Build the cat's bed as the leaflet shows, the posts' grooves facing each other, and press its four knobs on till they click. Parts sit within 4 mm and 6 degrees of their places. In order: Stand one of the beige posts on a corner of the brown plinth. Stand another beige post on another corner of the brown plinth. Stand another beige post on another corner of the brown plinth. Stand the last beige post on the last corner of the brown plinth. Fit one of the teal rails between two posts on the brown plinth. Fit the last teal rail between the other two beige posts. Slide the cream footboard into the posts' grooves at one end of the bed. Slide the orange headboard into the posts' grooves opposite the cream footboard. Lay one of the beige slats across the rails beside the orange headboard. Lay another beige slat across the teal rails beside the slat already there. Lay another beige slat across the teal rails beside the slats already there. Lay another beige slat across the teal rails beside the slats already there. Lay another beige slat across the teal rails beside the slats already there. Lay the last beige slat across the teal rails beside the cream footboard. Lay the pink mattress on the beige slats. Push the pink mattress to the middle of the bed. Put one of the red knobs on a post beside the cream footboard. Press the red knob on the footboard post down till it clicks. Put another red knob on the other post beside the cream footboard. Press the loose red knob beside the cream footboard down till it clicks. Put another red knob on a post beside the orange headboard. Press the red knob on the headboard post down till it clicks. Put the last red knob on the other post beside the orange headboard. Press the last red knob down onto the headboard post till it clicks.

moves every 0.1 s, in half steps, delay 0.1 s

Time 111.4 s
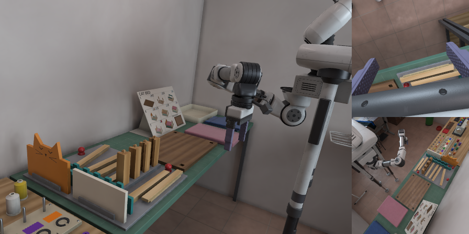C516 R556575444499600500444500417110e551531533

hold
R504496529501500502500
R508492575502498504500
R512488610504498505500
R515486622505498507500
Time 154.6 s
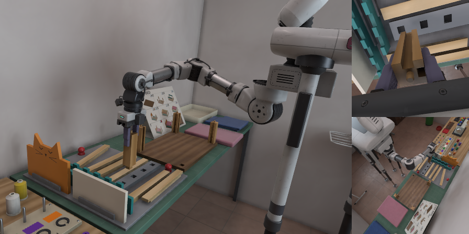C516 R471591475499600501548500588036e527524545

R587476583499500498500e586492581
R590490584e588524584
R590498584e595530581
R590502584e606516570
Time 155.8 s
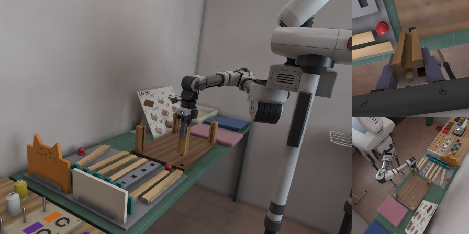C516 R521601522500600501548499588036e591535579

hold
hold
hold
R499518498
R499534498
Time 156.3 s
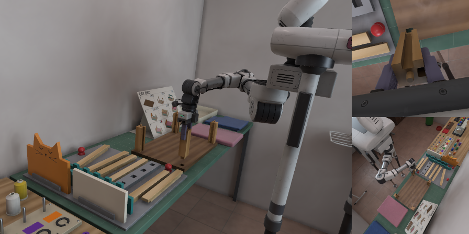C516 R521604523501600501548499588036e591536579

R500538500
R500532500
R500526500
R500522500
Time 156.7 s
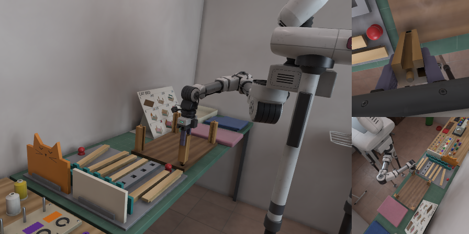C516 R521611523501600501548499588036e589540580

R500520500
R500520500
hold
R500504500
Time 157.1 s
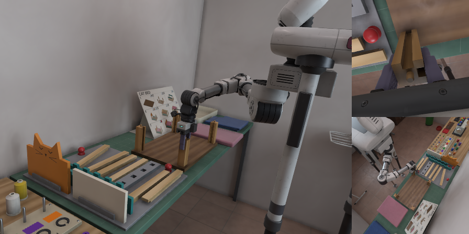C516 R521615523500600501548499588036e589542580

hold
hold
R500500500
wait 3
R500500500500500500518
hold
hold
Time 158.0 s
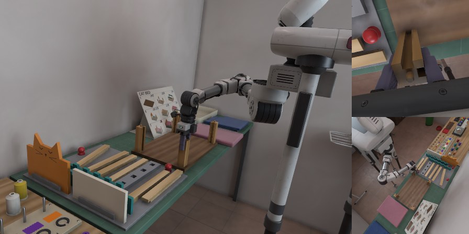C516 R521615523500600501548499588040e589542580

hold
hold
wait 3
R500476500
R500450500
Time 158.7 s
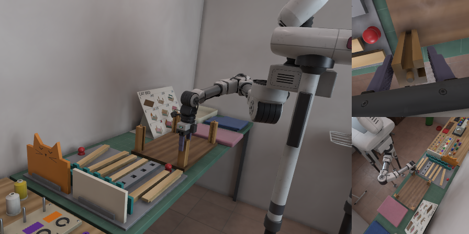C516 R521615523500600501548499588054e589541580

R503424501
R497406499
R483404492
R464416481500500500476
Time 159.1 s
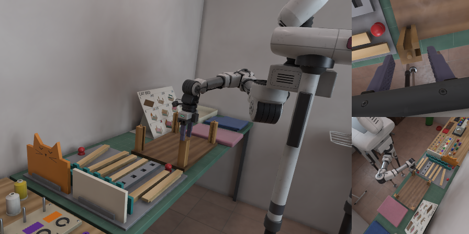C516 R520597522500600501548499588054e590531578

R435440465
R410466451
R397492442
R394508439e373504463
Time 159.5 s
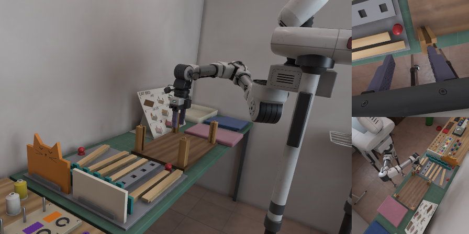C516 R505586514500600501548499588048e569525573

R392518439
R393526441
R393528441
R393528441
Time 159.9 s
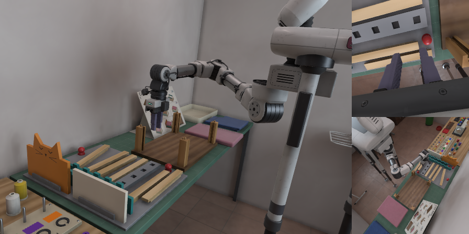C516 R482590501500600501548499588030e543528562

R394528441
R393530443
R393530443
R395534442
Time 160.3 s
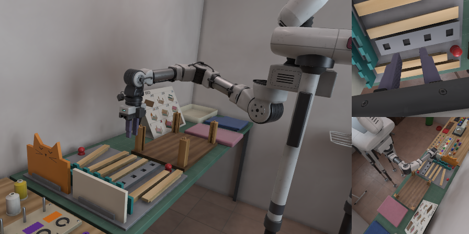C516 R459595488500600501548499588030e524533545

R395538442
R398546443
R405558449
R417570457
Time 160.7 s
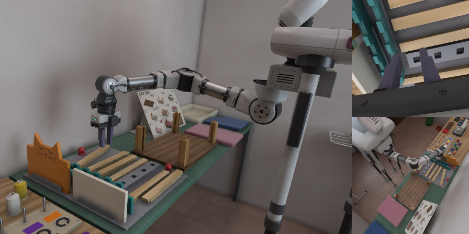C516 R436603475500600500548500588030e509542523

R445570473
R470562487
R488538497
hold
